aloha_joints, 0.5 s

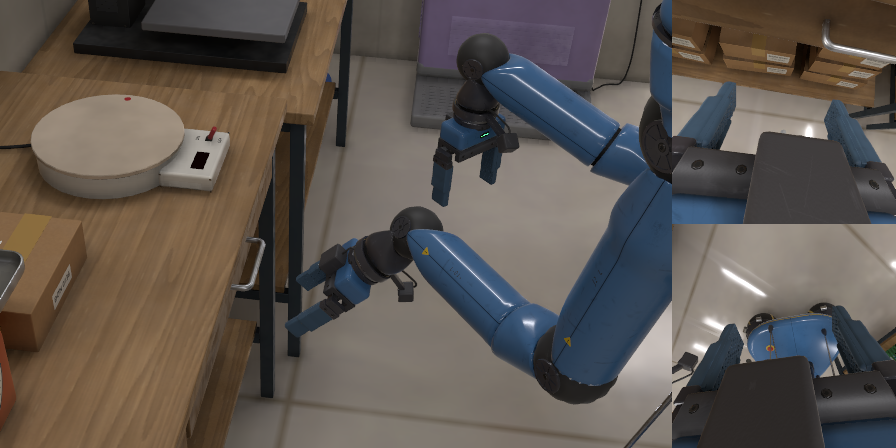R joints -22 30 82 0 -111 22, 563 -19 169, 0 0 -100, 0 -100 0, 94. L joints -6 5 86 -38 -64 60, 581 285 64, 51 50 -70, 71 -71 0, 94. Torso joints 600. Camera -299 953 1072, 61 -50 -61, -61 -79 4
[-0.108, 0.096, 1.499, -0.657, -1.124, 1.040, 1.00, -0.386, 0.519, 1.422, 0.000, -1.942, 0.386, 1.00, 0.600]

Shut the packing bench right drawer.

done
